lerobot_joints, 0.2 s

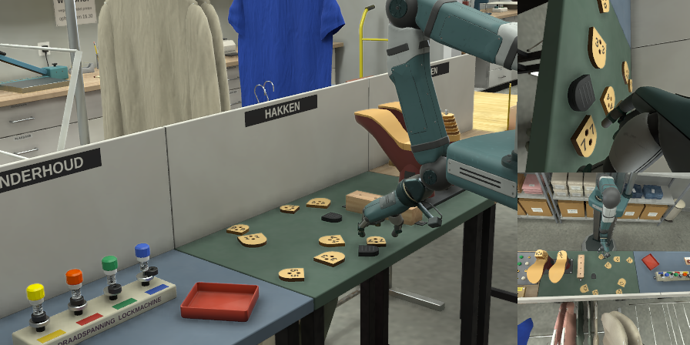R joints -26 61 137 -68 -50, 424 157 828, 53 -26 -81, 45 90 0, 40, tips 15 9 125, 15 84 126, 6 44 74. Torso joints 738. Base. Camera -924 1005 1440, 89 -36 -28, -39 -92 -4
{"j1.pos": -25.6, "j2.pos": 60.9, "j3.pos": 137.4, "j4.pos": -68.2, "j5.pos": -50.3, "grip.pos": 42, "thumb_x.pos": 15.3, "thumb_y.pos": 9.0, "thumb_z.pos": 124.6, "index_x.pos": 15.0, "index_y.pos": 84.5, "index_z.pos": 125.8, "middle_x.pos": 6.0, "middle_y.pos": 43.6, "middle_z.pos": 74.1, "t1.pos": 738.3, "forward.pos": 0.0, "left.pos": 0.0, "turn_left.pos": 0.0}

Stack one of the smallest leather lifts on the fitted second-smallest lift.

{"j1.pos": -26.3, "j2.pos": 62.6, "j3.pos": 135.8, "j4.pos": -68.3, "j5.pos": -50.2, "grip.pos": 37, "thumb_x.pos": 15.3, "thumb_y.pos": 12.9, "thumb_z.pos": 124.6, "index_x.pos": 15.0, "index_y.pos": 81.5, "index_z.pos": 125.8, "middle_x.pos": 6.0, "middle_y.pos": 43.6, "middle_z.pos": 74.2, "t1.pos": 738.3, "forward.pos": 0.0, "left.pos": 0.0, "turn_left.pos": 0.0}
